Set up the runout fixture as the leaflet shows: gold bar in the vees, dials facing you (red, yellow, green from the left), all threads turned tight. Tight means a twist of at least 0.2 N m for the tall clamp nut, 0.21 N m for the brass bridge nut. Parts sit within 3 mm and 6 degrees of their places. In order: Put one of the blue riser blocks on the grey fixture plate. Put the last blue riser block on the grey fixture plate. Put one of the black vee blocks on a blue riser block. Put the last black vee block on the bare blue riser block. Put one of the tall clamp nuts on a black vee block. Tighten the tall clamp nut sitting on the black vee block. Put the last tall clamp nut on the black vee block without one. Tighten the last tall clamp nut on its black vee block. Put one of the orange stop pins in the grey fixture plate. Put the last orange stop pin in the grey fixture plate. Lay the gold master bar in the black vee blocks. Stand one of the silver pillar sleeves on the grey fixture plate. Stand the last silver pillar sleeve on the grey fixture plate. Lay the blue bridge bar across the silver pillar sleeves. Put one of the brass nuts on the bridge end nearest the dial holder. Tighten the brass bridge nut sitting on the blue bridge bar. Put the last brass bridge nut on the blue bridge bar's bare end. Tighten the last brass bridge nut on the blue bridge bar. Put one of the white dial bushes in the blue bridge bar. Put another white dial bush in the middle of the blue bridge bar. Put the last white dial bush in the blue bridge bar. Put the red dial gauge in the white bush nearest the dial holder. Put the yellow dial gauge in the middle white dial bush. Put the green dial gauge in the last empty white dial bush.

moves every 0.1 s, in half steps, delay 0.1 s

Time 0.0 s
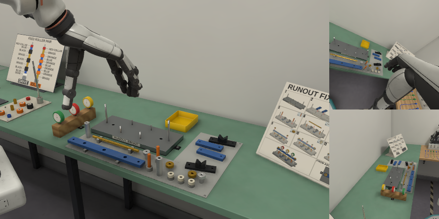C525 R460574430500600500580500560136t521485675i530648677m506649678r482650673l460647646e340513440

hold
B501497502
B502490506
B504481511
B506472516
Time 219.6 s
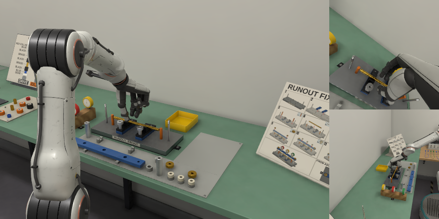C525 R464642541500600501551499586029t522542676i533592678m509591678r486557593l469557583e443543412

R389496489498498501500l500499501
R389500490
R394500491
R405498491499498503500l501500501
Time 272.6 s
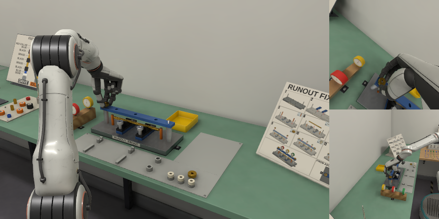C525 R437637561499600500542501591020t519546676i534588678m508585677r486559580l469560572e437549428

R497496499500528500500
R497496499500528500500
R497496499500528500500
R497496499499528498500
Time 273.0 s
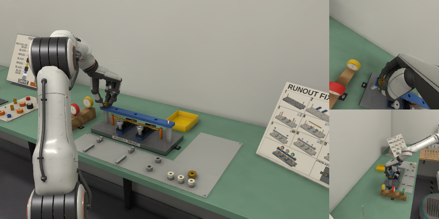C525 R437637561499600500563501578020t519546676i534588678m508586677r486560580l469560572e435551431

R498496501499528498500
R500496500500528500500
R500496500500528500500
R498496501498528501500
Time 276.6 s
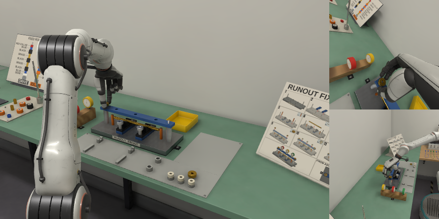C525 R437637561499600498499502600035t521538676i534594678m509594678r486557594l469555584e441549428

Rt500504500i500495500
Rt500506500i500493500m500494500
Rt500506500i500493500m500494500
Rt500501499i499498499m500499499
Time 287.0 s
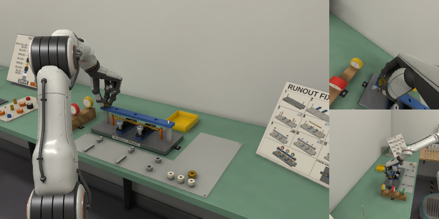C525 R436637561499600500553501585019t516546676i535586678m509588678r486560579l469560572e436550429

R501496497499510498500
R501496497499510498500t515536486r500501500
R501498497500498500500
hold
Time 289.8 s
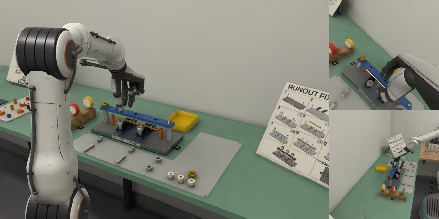C525 R463629533499600500528500596037t521538676i534595678m509596678r486557594l470556584e443540402

R576498418498476501500
R576498418498476501500
R578500417498476501500
R577500420497476499500
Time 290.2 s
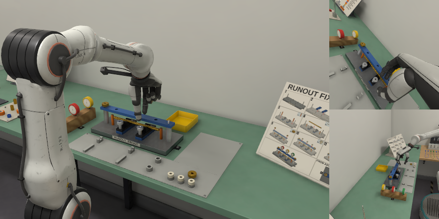C525 R478629518499600501512499599037t521538676i534595678m509596678r486557594l470555584e442539391

R575502420496474500500
R578504417496474500500
R575510420496476502500
R576516418496474502500
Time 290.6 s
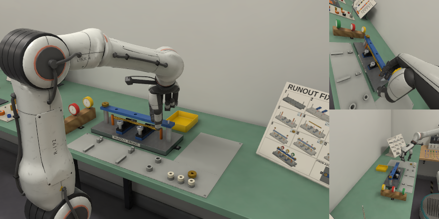C525 R497629498499600501490498599037t521538676i534595678m509596678r486557594l470555584e442539388

R575524420496474500500
R574532423496476500500
R570542425494476502500
R565552429494478502500
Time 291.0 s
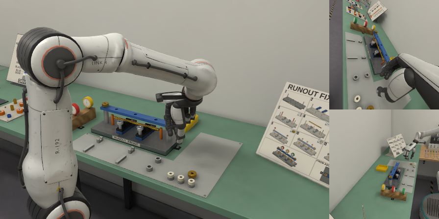C525 R514635481499600502471498596037t521538676i534595678m509596678r486557594l470555584e447539392

R556560442496482500500
R543566453496486500500
R523560473496492500500
R512550486496496500500
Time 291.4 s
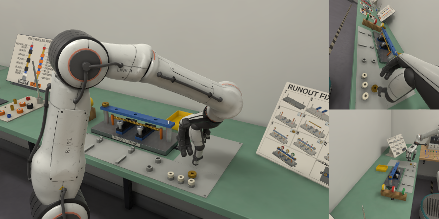C525 R524646470499600501460498592037t521537676i534595678m509596678r486557594l470555584e459541396

R502530495
hold
hold
R499498498
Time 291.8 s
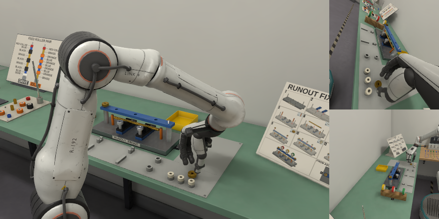C525 R526653469499600500459500591037t521537676i534595678m509596678r486557594l470555584e463543398

hold
hold
R497500499
R498502501
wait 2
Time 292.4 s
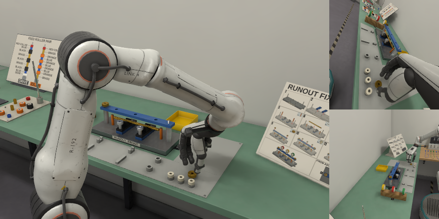C525 R525654469499600499459500591037t521537676i534595678m509596678r486557594l470555584e463543398

hold
R499512498502498499500
R499526498502496499500
R499530498
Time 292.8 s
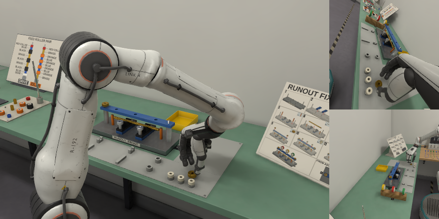C525 R526655469499600500458500591037t521537676i534595678m509596678r486557594l470555584e464543398

R499526498
R499520498
R500514500
hold
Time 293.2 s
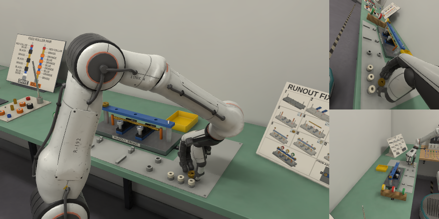C525 R526661469499600500457499590037t521537676i534595678m509596678r486557594l470555584e466544400

hold
Rt500502500i499497500m500497500
Rt500504500i499495500m500495500
Ri500495500m500495500
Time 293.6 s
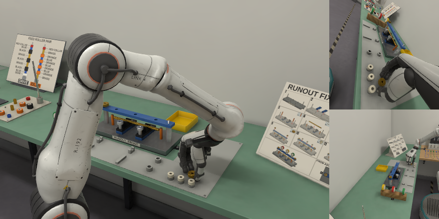C525 R526662469499600500457499590034t521539676i534594678m509595678r486557594l470555584e467544400

Rt500503500i500495500m500495500
Rt500503500i500495500m500495500
Rt500503500i500498500m500495500
Rt500499500i500501500m500495500
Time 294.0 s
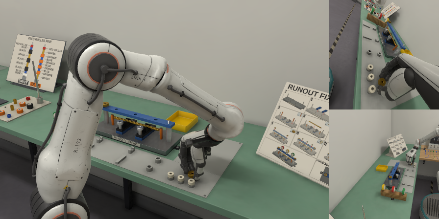C525 R526662469499600500457499590025t521542676i534588678m509588678r486557594l470555584e467544400

Rt500503499i500497499m500499499
Rt501509498i499494498m500497498r500500497l500500498
Rt501511498i499494499m500497498r500500496l501500496
R499496498t501510498i499495499r500500496l501501496
R497478499t501510498i499494499m500496499r500500496l501501496
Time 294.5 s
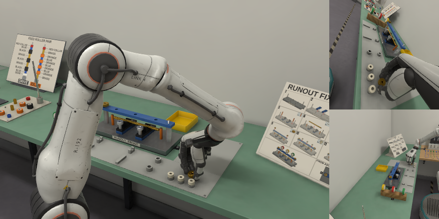C525 R526662469499600500457499590023t521543676i534587678m509587678r486557591l470556582e467544400

R497456503500502500500r500500496l501501497
R495430513500506500500i499493498m500495498r500501496l500501497
R492414523500510500500t502511497r500501496l500501497
R484410539500518500500t502513497i499493498m500494498r500501496l500501497
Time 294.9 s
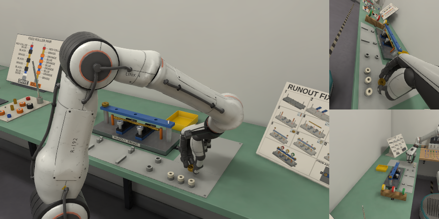C525 R525653470499600500459499591022t521543676i534587678m509587678r486557586l470557577e462542398

R478416555500526500500t502514496i498492497m500494497r500501496l500501497
R472430568500532500500l500501497
R472450573501534502500r499502498l500501498
R471468575502536499500m499494498r499502498
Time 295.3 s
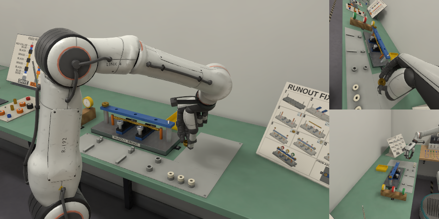C525 R521635481499600499477500597022t521543676i534587678m509586677r486558581l469559573e453540395

R471480575502538499500
R469490576504536498500
R471496575504536498500
R470500573503536497500
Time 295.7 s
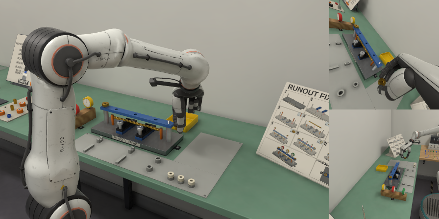C525 R514631498498600499504501600022t521544676i533587678m508586677r486560580l469559572e449540395

R471500575503536497500
R473498570504532498500
R477498560504528498500
R484504544503520497500
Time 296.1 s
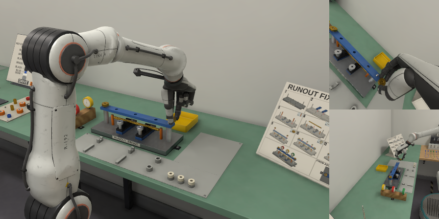C525 R508631514498600499531501595022t521544676i533587678m508586677r486560580l469559572e448540398

R488508529502514499500
R495504513502508499500
R499500503
hold
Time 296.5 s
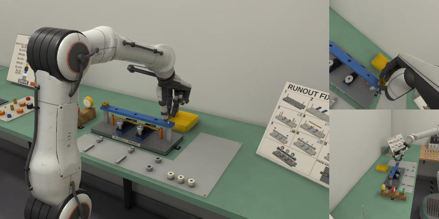C525 R505632521498600500542501591022t521544676i533587678m508586677r486560580l469559572e449541401

hold
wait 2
R500498496
hold
hold
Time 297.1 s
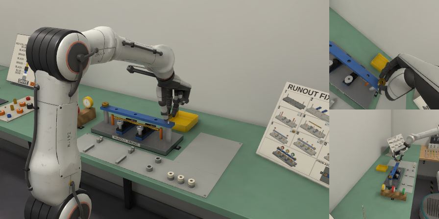C525 R505632521499600500542500591022t521544676i533587678m508586677r486560580l469559572e449540401

hold
R501502497499500498500
R500504500498500496500
R500506500497500497500
R500508500
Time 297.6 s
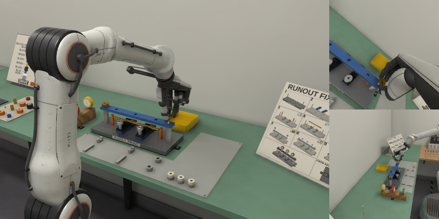C525 R506632521501600500542500591022t521544676i533587678m508586677r486560580l469559572e449541401

R499508498499500498500
R499508498
R499508498
R499508498
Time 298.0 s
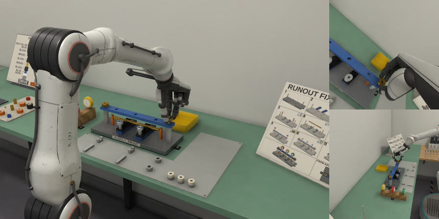C525 R506635521502600498542501591022t521544676i533587678m508586678r486560580l469559572e449541402

R499504498
hold
hold
R498502496500514500500
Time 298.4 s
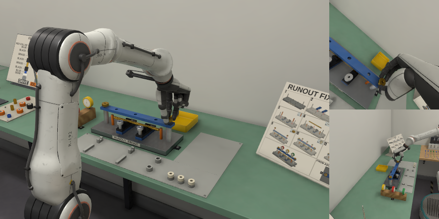C525 R506636522502600498542501591021t521544676i533587678m508586677r486560580l469559572e449541403

R498502496500528500500
R499502498500534500500
R499502498500534500500
R499502498498534501500
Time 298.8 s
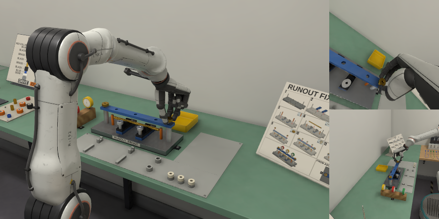C525 R506636522501600499559500581021t520544676i533587678m508586678r486560580l469559572e448541402

R499502498497534499500
R499502498499534498500
R499502498499534498500
R499502498498534501500
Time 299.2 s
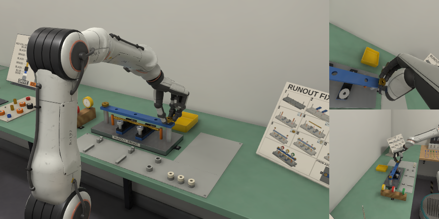C525 R506636521501600498576500565021t520544676i533587678m508586678r486560580l469559572e448541404

R499502498498534501500
R499502498499536498500
R499502498497534499500
R499502498498534501500
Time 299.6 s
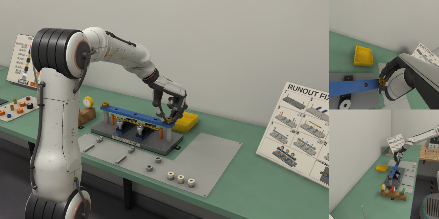C525 R506636521501600498592500540021t520544676i533587678m508586678r486560580l469559572e448542409

R499502498498534501500
R499500498498534501500
R499500498498532501500
R499496498497520499500
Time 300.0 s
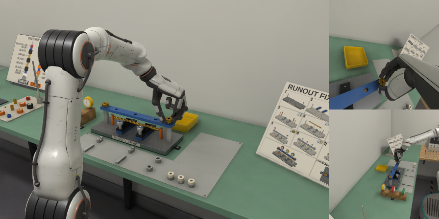C525 R506636522500600498599501516021t520544676i533587678m508586678r486560580l469559572e448544415

R499494498
R499494498500500500500
hold
hold
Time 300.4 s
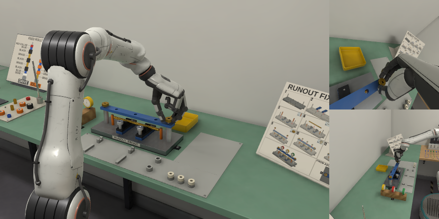C525 R506635522500600497599500510021t520544676i533587678m508586678r486560580l469559572e449545418

R499498498
Rt504514497i499492498r500501499
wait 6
Rt503513496m500494498
Rt502506498i499496499m500497499
Rt500499500i500501500m500500499
Rm500501500r501500500l499500500
Rt500499500i500502500m500502500
Rt500498500i500502500m500502500
Rt500497500i500503500m500503500r499500500l501500500
Rt501496500i500505500m500506500r499497504l502497503
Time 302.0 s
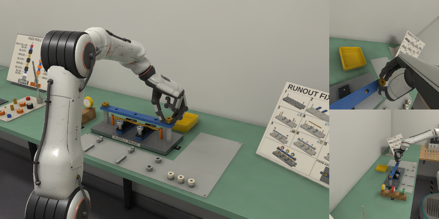C525 R505635522500600497599500510027t520541676i534590678m508590678r487561579l468559572e449545418

Rr499497509l501499504
Rr500497509l501498508
Rr500499503l501499505
R513498510503498501500r500500503l500500502
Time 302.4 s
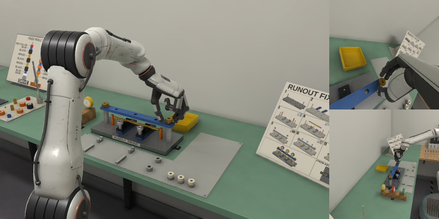C525 R505635522500600497599500510035t521538676i534595678m508595678r486557588l469557577e449545418

R532498530504492500500r500500503l500500502
R544500531504490500500r500501505
R547500515504488500500t500505500r500500503l501500502
R545498489502488499500t499508499r500500502l501500502
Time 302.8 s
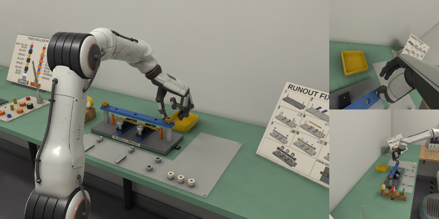C525 R512636528499600499599501516042t524532677i534595678m508595678r486557592l469556582e451546421

R534498468502488499500t495508499
R514498457502488499500t491506499l500499502
R493498449500486500500t487501500
R470500465500486500500t490494501
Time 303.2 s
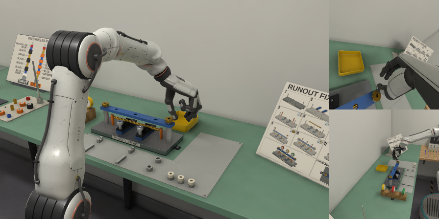C525 R518635524499600500597501523027t526546675i534595678m508595678r486557594l470556584e452545416

R455502486500488500500t495492501
R455500511499488498500t498493501
R463500531500488500500t503493501
R485500541501488502500t506497501
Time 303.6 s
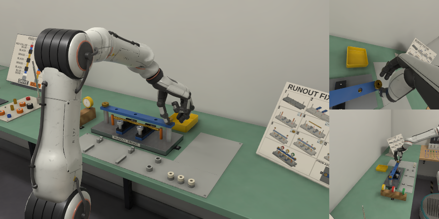C525 R509636521500600500594500534037t513537676i534595678m508595678r486557594l469555584e449542410

R508500544500488500500t508501500
R529496533500488500500t508505499
R544498516503488501500t505510499
R544498492503488501500t501512498
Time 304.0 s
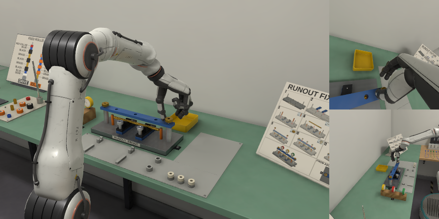C525 R510636529499600499591501541045t523528678i534595678m508595678r486557594l469555584e451544416

R535498470502488499500t496510498
R516498456501488497500t491508498
R492498451500488500500t488500500
R470502465500486500500t492494502
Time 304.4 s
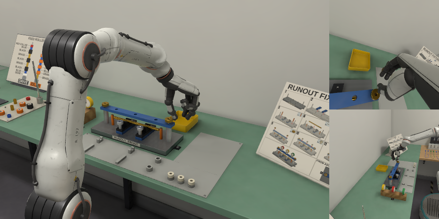C525 R517636524499600500587501550025t524549674i534595678m508595678r486557594l469555584e452543412

R454502485500488500500t495489503
R454502509500488500500t499488503
R461500532500488500500t504489502
R481500543501488502500t508495501
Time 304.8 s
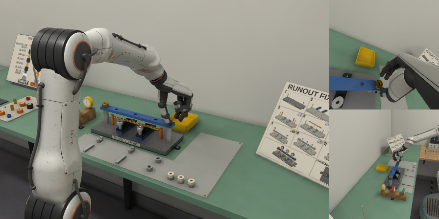C525 R509636522500600500582500558038t512536676i534595678m508595678r486557594l469555584e449542406

R506500545501488502500t510501501
R527498534500488500500t508507500
R541498515500488500500t504511499
R544498490503488501500t499513498
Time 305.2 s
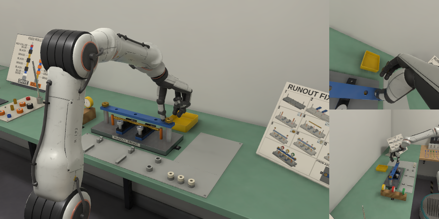C525 R510636531499600499576501565044t527530678i534595678m508595678r486557594l469555584e451543413

R537498469502488499500t494510498
R517498454502488499500t490505499
R490498452502488499500t488496501
R468502466500488500500t491490502
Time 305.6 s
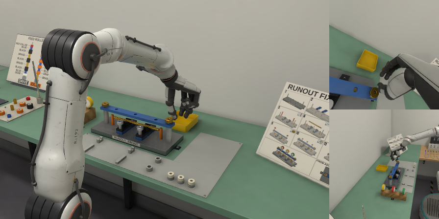C525 R516636526499600500570501571022t525551674i534595678m508595678r486557594l469555584e452543410

R454502485498488501500t494486503
R451504508498488501500t500486503
R459502531501488502500t506490502
R481500543501488502500t509497501
